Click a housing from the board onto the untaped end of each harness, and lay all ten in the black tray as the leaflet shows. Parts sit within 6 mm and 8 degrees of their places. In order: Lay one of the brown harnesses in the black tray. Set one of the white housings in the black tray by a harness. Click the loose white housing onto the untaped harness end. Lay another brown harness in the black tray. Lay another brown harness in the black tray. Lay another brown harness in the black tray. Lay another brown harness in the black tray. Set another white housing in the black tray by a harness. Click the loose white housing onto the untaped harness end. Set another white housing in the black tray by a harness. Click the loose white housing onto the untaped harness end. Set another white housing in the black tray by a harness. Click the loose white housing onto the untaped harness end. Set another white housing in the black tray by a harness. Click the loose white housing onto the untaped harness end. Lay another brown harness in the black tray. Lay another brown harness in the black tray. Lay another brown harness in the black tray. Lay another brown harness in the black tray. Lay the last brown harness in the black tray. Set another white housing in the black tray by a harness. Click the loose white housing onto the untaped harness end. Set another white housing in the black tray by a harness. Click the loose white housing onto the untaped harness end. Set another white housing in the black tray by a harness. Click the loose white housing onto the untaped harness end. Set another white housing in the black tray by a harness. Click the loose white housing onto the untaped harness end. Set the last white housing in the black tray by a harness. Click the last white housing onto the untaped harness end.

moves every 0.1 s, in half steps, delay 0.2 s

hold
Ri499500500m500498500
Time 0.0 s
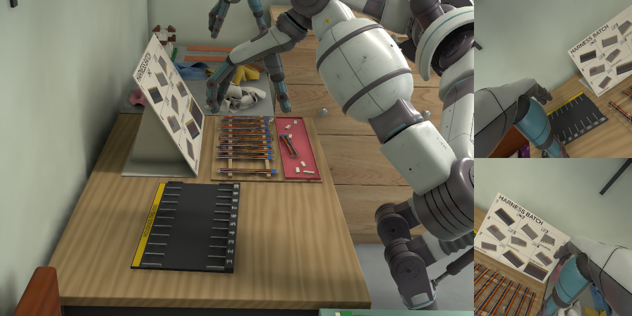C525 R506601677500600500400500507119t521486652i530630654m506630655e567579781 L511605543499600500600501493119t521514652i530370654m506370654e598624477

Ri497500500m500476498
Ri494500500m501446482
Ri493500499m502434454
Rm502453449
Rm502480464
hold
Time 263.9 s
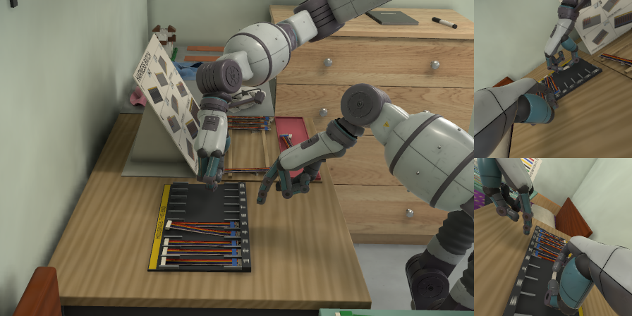C525 R489660553500600494477495403010t524536633i527578636m509555581e561588673 L536653527501600500600499501000t544404617i540364650m507450581e644633453

R413500430500488503500
R418508433499488502500
R427518441500490503500
R452526460500494503500
R478530483
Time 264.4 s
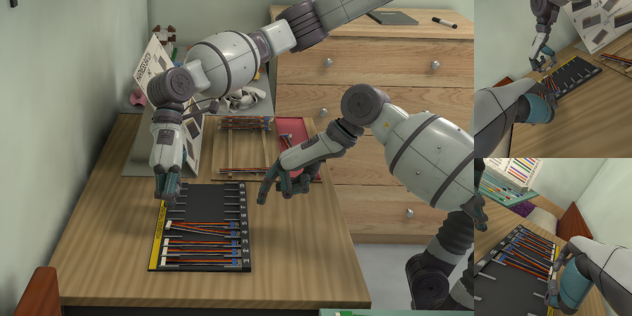C525 R467661535501600494489494401010t524536633i527578636m509555581e546588644 L536653527501600500600499501000t544404617i540364650m507450581e644633453

R494524498
R499516502502500501500
hold
R500506500
hold
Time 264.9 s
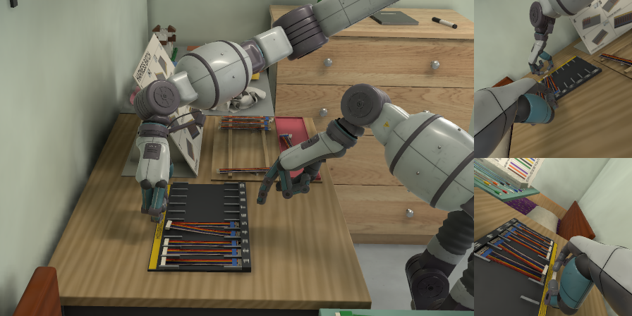C525 R462667531500600495491495401010t524536633i527578636m509555581e544590631 L536653527501600500600499501000t544404617i540364650m507450581e645633453

R500502500
R499498502499500502500
hold
R500502500
R501510498500496500500e496496492
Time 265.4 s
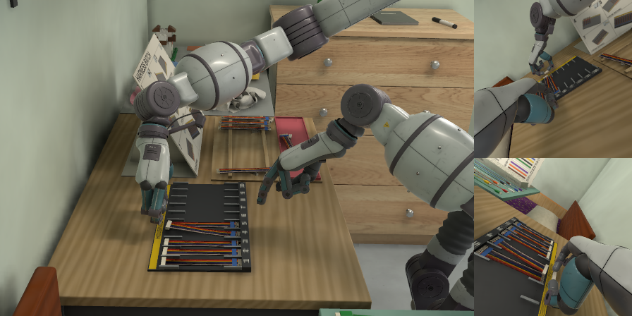C525 R462667531500600495491495401010t524536633i527578636m509555581e544590631 L536653527501600500600499501000t544404617i540364650m507450581e645633453

R501520498500494500500
R498522499
R501520498
R500512500
R500506500
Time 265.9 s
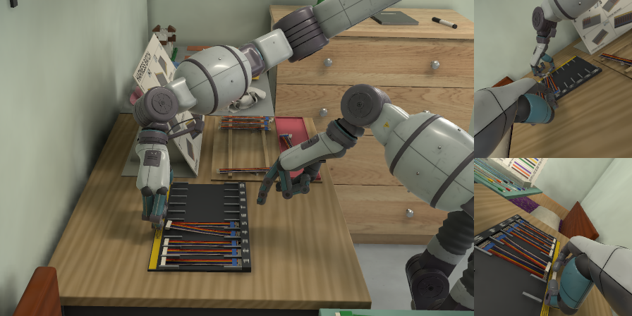C525 R462671531500600495494495400010t524536633i527578636m509555581e544590629 L536653527501600500600499501000t544404617i540364650m507450581e645633453

hold
hold
Ri500497499
Rt500501500i500499500
R500502500t500499500i500501500
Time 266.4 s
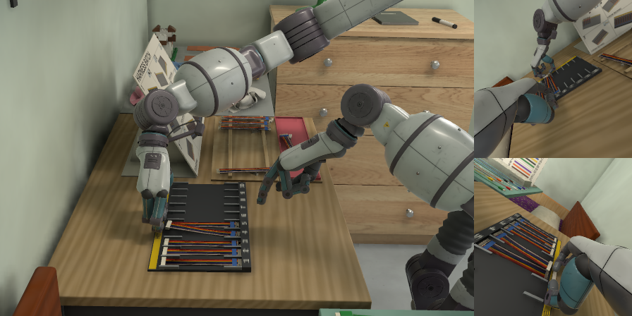C525 R462672531500600495494495400010t524536633i527578636m509555581e544591628 L536653527501600500600499501000t544404617i540364650m507450581e645633453

hold
Rt500498500i500502500
hold
Rt500497500i500503500m500500501
Rt500499500i499503499m500499506
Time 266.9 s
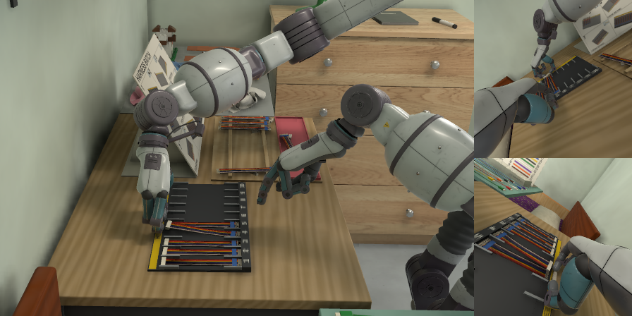C525 R462672531500600495494495400012t524534633i526579636m509555581e544591628 L536653527501600500600499501000t544404617i540364650m507450581e645633453

Rt500501500m500500507
Rm500500508
Rt500501500m500500506
Rm500500504
hold
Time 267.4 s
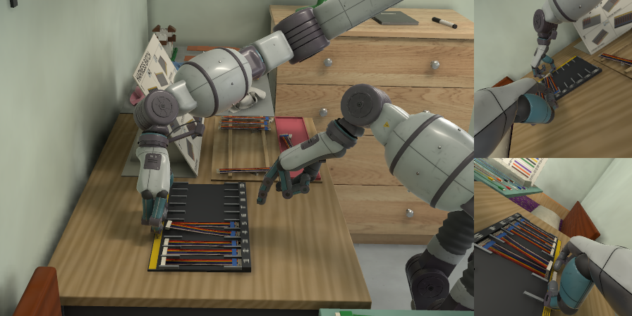C525 R462672531500600495494495400014t524534633i526582635m509554590e544591628 L536653527501600500600499501000t544404617i540364650m507450581e645633453

R500498500
R500488500
R500478500t501498500i500502500
R509474495496500499500t500496500i499504500
R519480485493502499500
R522496484493502499500
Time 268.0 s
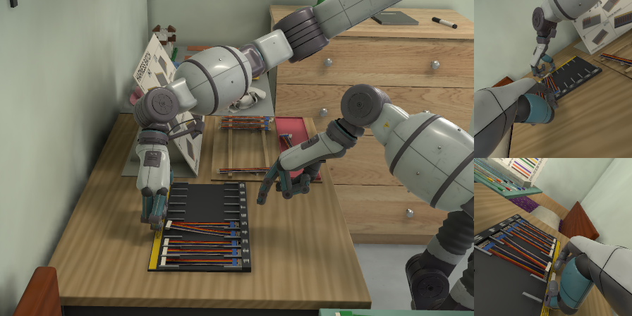C525 R462670531500600495494495400015t524534633i526583635m509554592e544590629 L536653527501600500600499501000t544404617i540364650m507450581e645633453

R518508486493502499500i500501500
R511514486494502501500
R505512484
R499502482
R499500482
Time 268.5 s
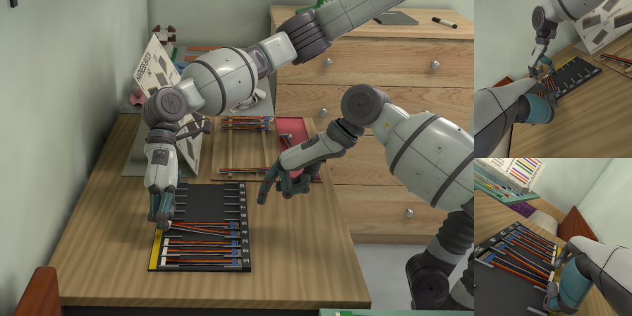C525 R466669527500599489492489401020t524530633i525587635m509554592e546593632 L536653527501600500600499501000t544404617i540364650m507450581e645633453

R499500482
R501500483
R500500487
hold
R500500497
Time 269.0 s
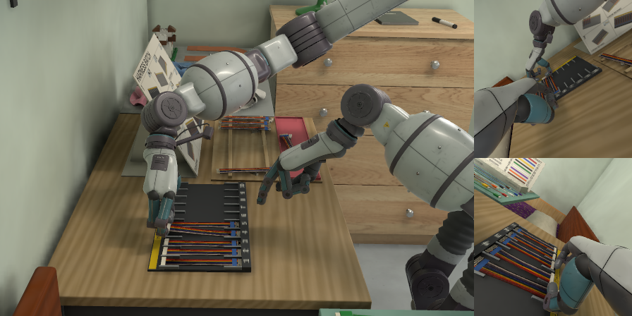C525 R466669522500599489492489401020t524530633i525587635m509554592e546594628 L536653527501600500600499501000t544404617i540364650m507450581e645633453

hold
hold
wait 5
R500500497
R501500496
R501500496
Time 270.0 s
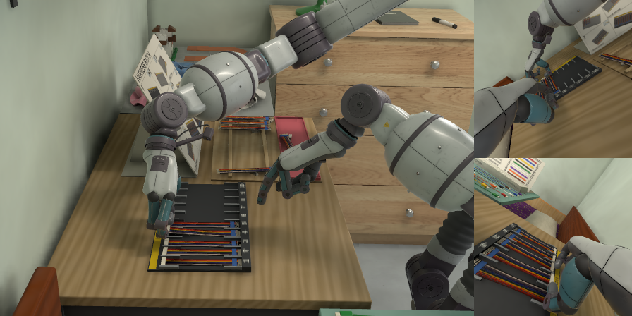C525 R466669521499599489492489401020t524530633i525587635m509554592e546594628 L536653527501600500600499501000t544404617i540364650m507450581e645633453

R500500497
hold
hold
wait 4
R500490500500504500500t500496500i499503500e494490511 L482508501
R500482503501510498500i499504500 L460518502
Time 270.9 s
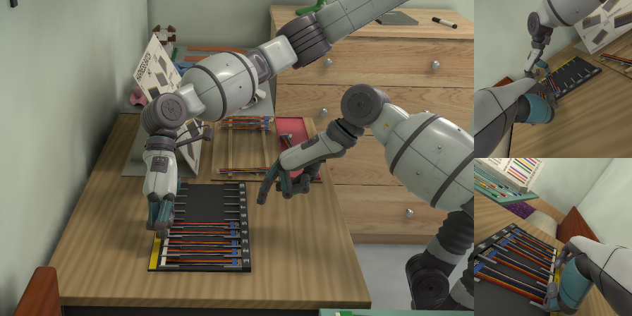C525 R466669521499599489492489401020t524530633i525587635m509554592e546594627 L536653527501600500600499501000t544404617i540364650m507450581e645633453

R500486510503526500500 L436528504500498500500
R502500514504544498500i500501500 L428536505
R503504515504554498500e518512549 L445532503
R503500515503556500500e522516540 L472524501
R506504515503558500500e525524530 L490518500
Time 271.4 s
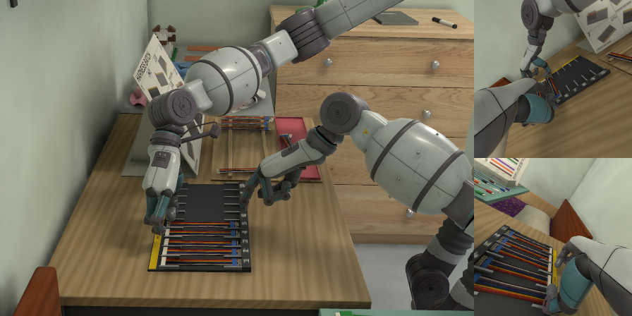C525 R466668522498600491474491404026t524526633i525591635m509554592e546592634 L525658528501600500600499502000t544404617i540364650m507450581e637635457

R505500514504560498500 L493510499
R502504517504564498500 L496508499
R499504517504568498500 L497506500
R498502519507572498500 L497502500
R501502518505574496500
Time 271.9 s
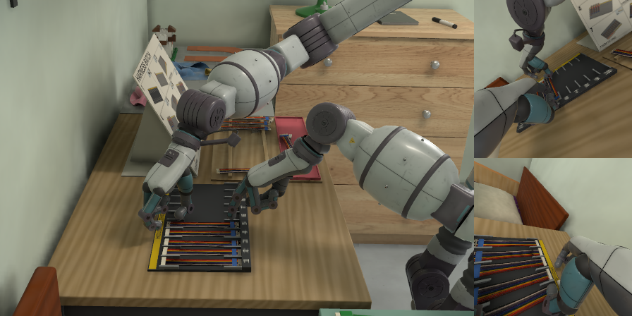C525 R467668527497600495429495430026t524526633i525590635m509554592e552598640 L521663528501600500600499502000t544404617i540364650m507450581e635635458

R501504518505570496500e523538460 L500500500
R502504514504552498500
R500502510506534499500
R501504506506518499500
R500504503503510500500
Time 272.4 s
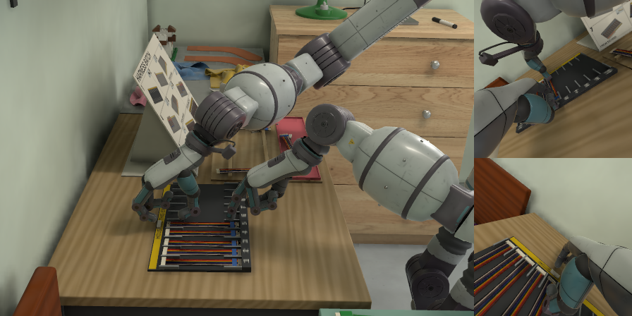C525 R467668532499600498401499485026t524526633i525590635m509554592e560610632 L520663528501600500600499502000t544404617i540364650m507450581e635635458

hold
R500500500500502500500
hold
hold
hold
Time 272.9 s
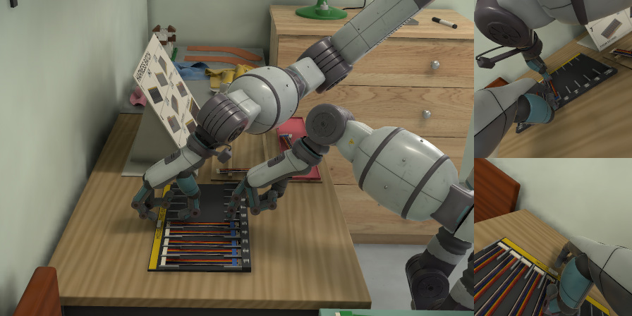C525 R467669532499600499400499492026t524526633i525590635m509554592e561610631 L520663528501600500600499502000t544404617i540364650m507450581e635635458

R499504502502500494500 L499514502
R495506504503498487500 L499528504e504498498
R493512502501498486500 L504536505
R496514502501498488500 L507534501
R503514500 L514536501500502500500
L517540501
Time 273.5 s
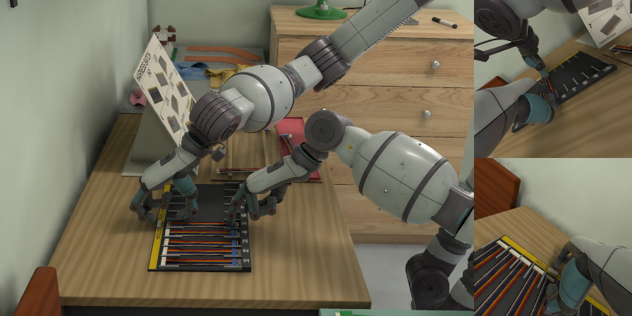C525 R466670533506600501401506491026t524526633i525590635m509554592e559609629 L520667529501600500600499502000t544404617i540363649m507450581e636635458

L512536501
Li501507503
Li502509504
L501526498i502511505
Li502513506
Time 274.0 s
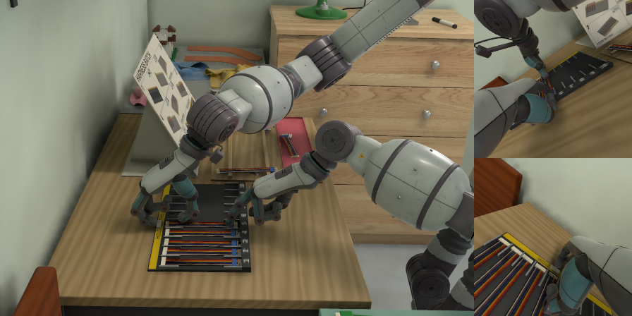C525 R467671533509600501401509491026t524526633i525590635m509554592e559609627 L522670529494600502600506502000t544404617i539353645m507450581e642635458

Li502515506
R494500501 Li502516506
R492500501 Li502517507
Li501518507
Li501519507
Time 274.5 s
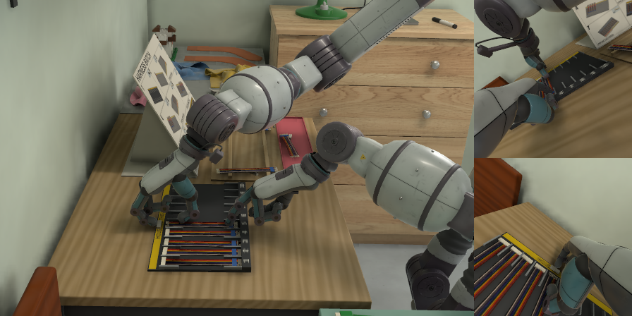C525 R467671533509600501401509491026t524526633i525590635m509554592e558609628 L522670529493600502600507502000t544404617i540355645m507450581e642635457

Li501520508
Li501521508
Li501522508
R503500500 Li500524508
R510500500 Li500525508
R514500501 Li499526508
R514502501499500502500 Li499527508
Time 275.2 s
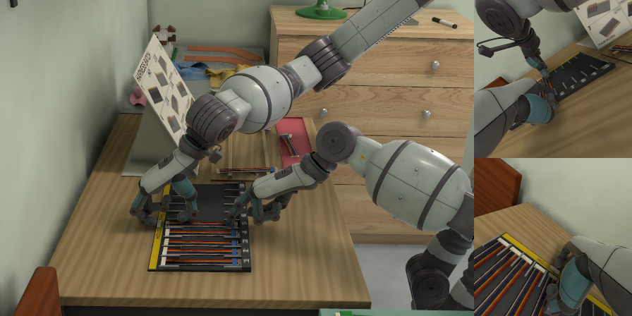C525 R467671533509600501401509491026t524526633i525590635m509554592e558608628 L521670529493600502600507503000t544404617i541358647m507450581e642635458

R514504501499500504500 Li499528508
R516506499498500509500 Li499529508
R516506499499500512500 Li499529508
R516508499500500513500e514512518 Li498530508
Li498530508
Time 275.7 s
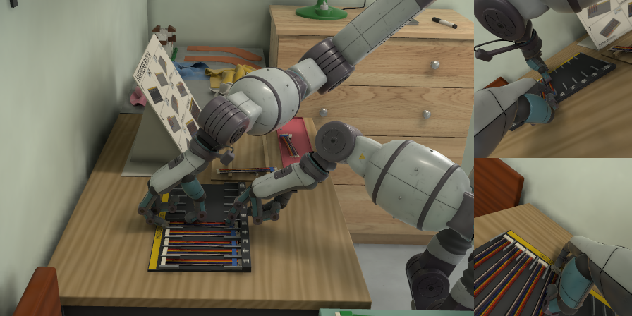C525 R471672533504600500401504491027t524526633i524593635m509554592e562611631 L521670529492600502600508503000t544404617i541360648m507450581e642635458

Ri501494499 L509530502495502481500i498531508
Ri501492499 Li498532508
hold
R497506500501500496500t501497501i501493498 L507528501i498532508
R490504500500500490500t501497501i501493498 L506520499
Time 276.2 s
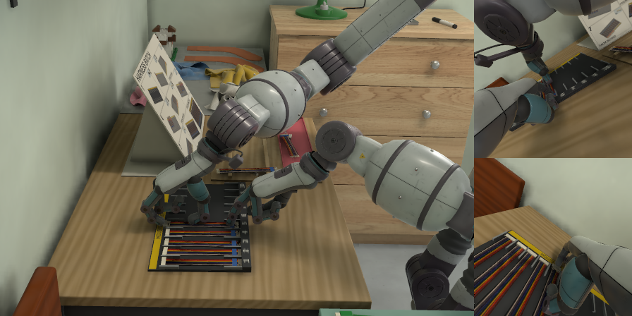C525 R472672533499600500400499491028t524526633i524595636m509554592e563612633 L521670529492600502600508503000t544404617i541362649m507450581e642635458

R483502499501500486500t501497501i501493498 L503514500i497532507
R480500500502500484500 L501512498
R482498501503500487500 L501512498i497528505
R488498499501500493500i500501501 L505514496
Rt499501499i499504501 L509518495i497524504
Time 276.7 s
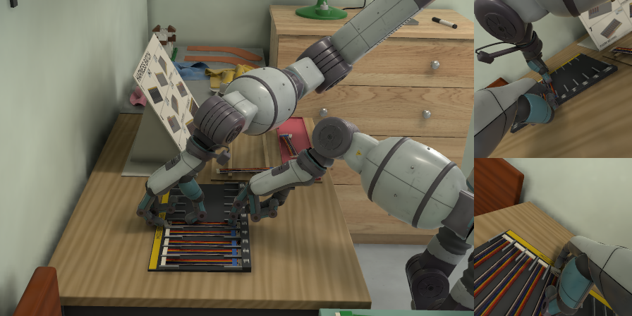C525 R469672533509600501401509491028t525523634i525588634m509554592e560610630 L520668529494600501600506503000t544404617i541370652m507450581e640635458

L511520493i496522504
L511522493i496520503
L511530496i496517503
L514536495i496515502
L516544495i496513502
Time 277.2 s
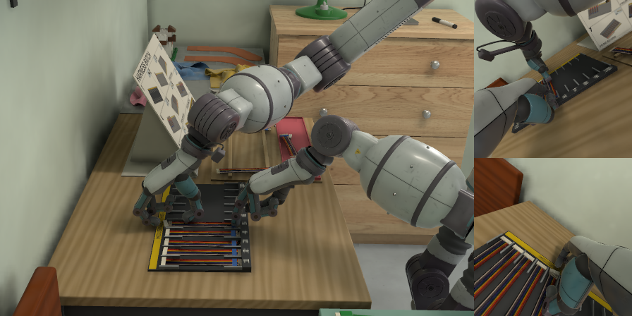C525 R469671533511599501401511491029t524524633i525592635m509554592e559609628 L520667528495600501600505502000t544404617i541376654m507450581e639635457

L516548495i496512502
L514546495i496512503
Li497511503
Li497511503
Li497511503
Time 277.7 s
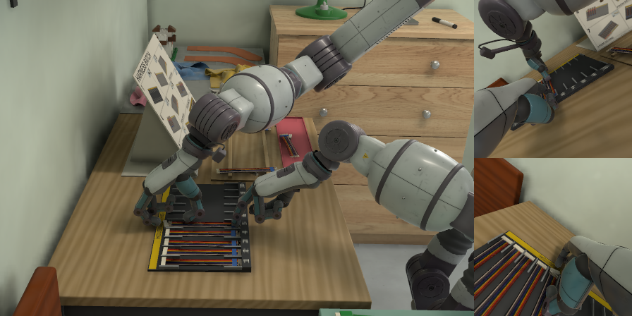C525 R469671533511599501401511491029t524524633i525592635m509554592e559609628 L522669528492600502600508501000t544404617i540368651m507450581e643634456

Li497511503
Li498510502
Li498509502
hold
Li498510503
hold
R497506500
R497508500
hold
Li498510503
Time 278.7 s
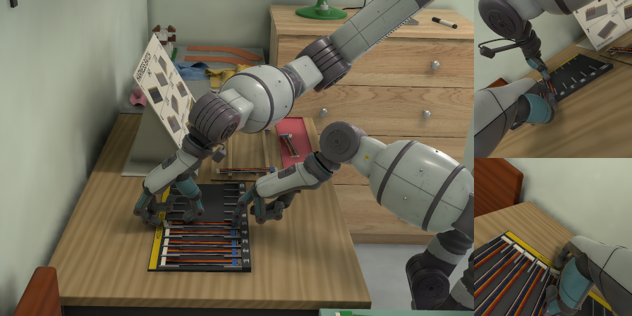C525 R469671533511599501401511491029t524524633i525592635m509554592e559609628 L523669528491600502600509501000t544404617i540366650m507450581e644634456

Li498509503
hold
R494506498 L498530493
R491504498i500501500 L492522494
Ri500501501 L491516493i498509503
R493504499i500502501 L491512493
Ri500501501 L493514492i498505502
Li498504502
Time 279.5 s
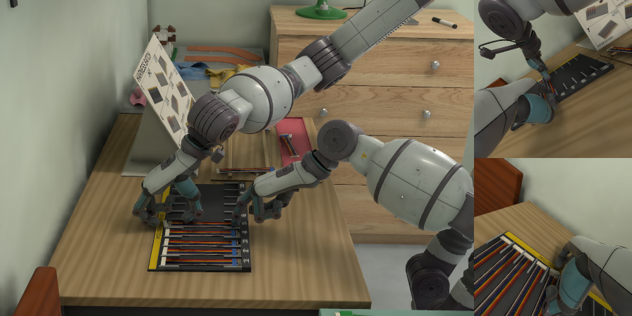C525 R468672533511599501401511491029t524524633i525592635m509554592e558609628 L522668528493600502600507501000t544404617i540369651m507450581e642635456

L501516493i498503502
Li498502501
L502520494
L506526495
Ri499502500 L511532496i499503501
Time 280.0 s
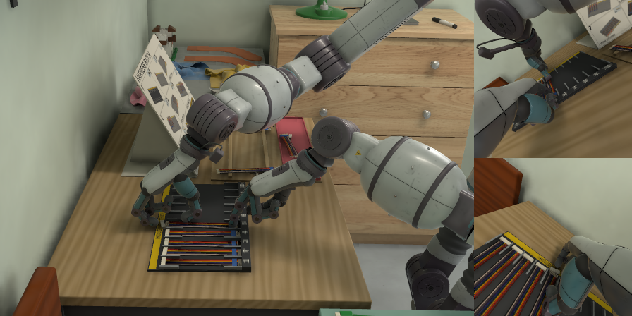C525 R468671533511599501401511491029t524524633i525592635m509554592e558609628 L521668527496600501600504501000t544404617i540366651m507450581e640635457

L512538497
L512538497
hold
L504532498i500511505
L502530497i500512505
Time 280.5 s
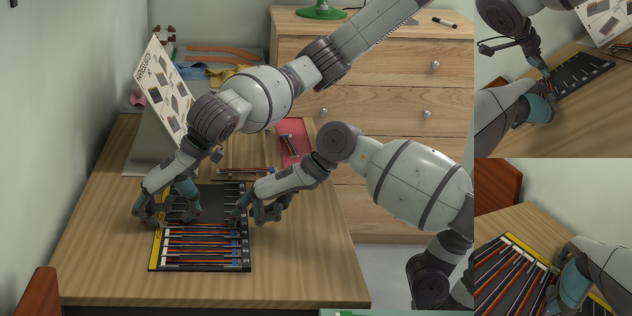C525 R468671533511599501401511491030t524524633i524593635m509554592e558609628 L522670527494600501600506501000t544404617i539358647m507450581e643634456

Ri499500501 Li500513505
Li500516506
Li500517506
hold
Li500518506
R500506503500500500500t500501500i500499500 Li499519506
R504506505500500503500t501504500i501496499m500500499 Li499520507
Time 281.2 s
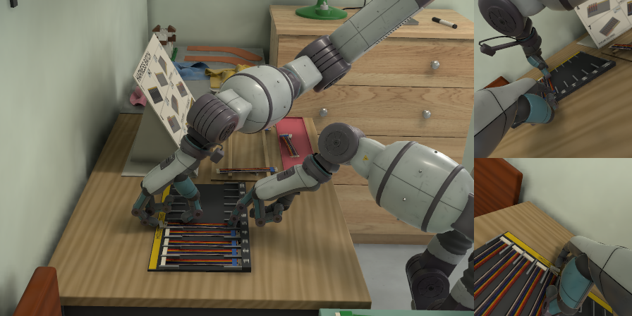C525 R468671533510599501401510491029t524524633i524592635m509554592e558609628 L522670527493600502600507502000t544404617i540358647m507450581e644634456

R508506506499500507500t501509499i501491498m500500496 Li499520507
R508506503499500507500t501512497i502488496 Li499521507
R508508499498500509500t500498501i500501501m500500502 Li499522507
R512510497499500512500 Li499522506
R511510499500500510500t499491502
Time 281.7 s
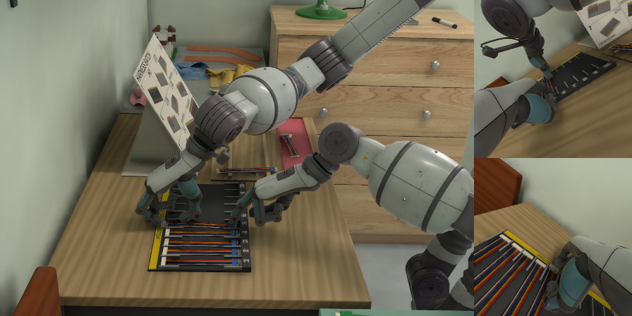C525 R469672534505600500401506491017t525533631i525588634m509554589e560610630 L522670527492600502600508502000t544404617i541361649m507450581e644634456

R506510499t499494501i500501501 Li498522506
Rt499495501 Li498522506
R500512500500498500500i500498500 Li498523507
hold
Rt500497502 Li497524507
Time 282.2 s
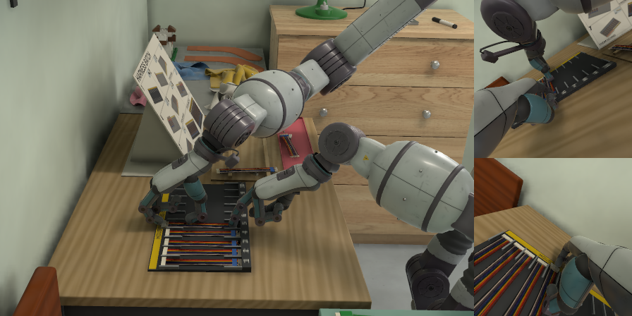C525 R471672534500600500400500491028t524525633i525593635m509554593e563612632 L522670527492600502600508502000t544404617i541362649m507450581e644634456

Ri500497500
R504510498i500496500 Li497525506
R508512496
R512512494t500498502
R515512494i500495500 Li498524506
R514512495i501494500
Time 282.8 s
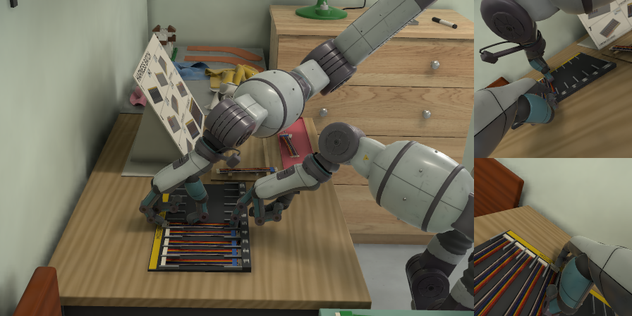C525 R471672533500600500400500491028t524525633i524593635m509554593e563612632 L522669527492600502600508502000t544404617i540364650m507450581e644634456

R514514495e503502502
R511516496i501492499 Li497521505
Ri501491498 Li497520505
Rt501499501i502489498 Li498519505
Rt501499500i502489497 Li498518505
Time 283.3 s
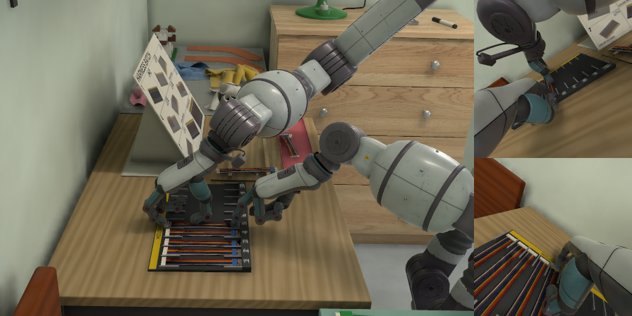C525 R473671533499600499400498491029t524525634i524595636m509554593e564612633 L522669527491600502600509502000t544404617i540367650m507450581e644634456

Ri502488497 Li498517505
Rt501500500i502487497
Ri502487497 Li498516504
Ri502486497
Rt501499501i502487497 Li498515504
R512514497t501498501 Li498514504
R520516498i502487496
R527516498 Li498513503
